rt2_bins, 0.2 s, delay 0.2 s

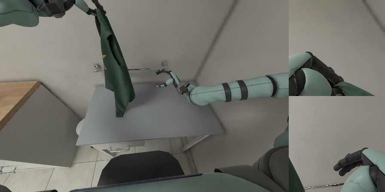R 456 -114 561, 32 89 -34, 92 -20 34, 61, tips 13 3 104, 18 76 106, 4 76 105. L 525 93 812, 41 -65 -64, -64 30 -71, 0, tips 12 -31 105, 18 -41 105, 3 -38 105. Base. Head -6 49. Camera 84 -8 881, 64 -7 -77, -10 -99 0

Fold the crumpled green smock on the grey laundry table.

0 127 135 125 145 137 122 62 128 128 128 128 128 128 128 128 128 128 128 128 128 128 128 255 128 128 128 128 128 128 128 128 128 128 128 128 128 128
